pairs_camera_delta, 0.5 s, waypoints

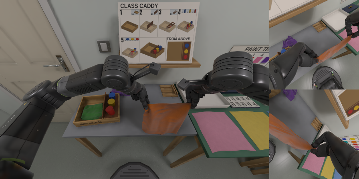R 253 68 416, 19 84 51, -2 -52 86, 0, tips 14 39 125, 24 47 125, 7 49 126, -10 43 56, -22 42 50. L 50 70 413, 35 86 38, -18 46 -87, 0, tips 16 -39 126, 25 -49 125, 7 -49 127, -10 -43 56, -22 -42 51. Base. Head 0 42. Camera 611, 0 -72 -70

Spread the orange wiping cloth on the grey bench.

R: position x=-20 y=+3 z=+17 rotation rx=+0.8 ry=+0.7 rz=-1.6 thumb thumb_x=+2 thumb_y=+14 thumb_z=-5 index index_x=-2 index_y=-5 index_z=-2 middle middle_x=-1 middle_y=-6 middle_z=-3 ring ring_x=+0 ring_y=+0 ring_z=+0 little little_x=+0 little_y=+0 little_z=+0 | L: position x=-21 y=+2 z=+16 rotation rx=-0.1 ry=+1.0 rz=-1.7 thumb thumb_x=+0 thumb_y=-14 thumb_z=-5 index index_x=-2 index_y=+6 index_z=-2 middle middle_x=-1 middle_y=+7 middle_z=-4 ring ring_x=+0 ring_y=+0 ring_z=+0 little little_x=+1 little_y=+1 little_z=+1 | base forward=+0 left=+0 turn_left=+0.0
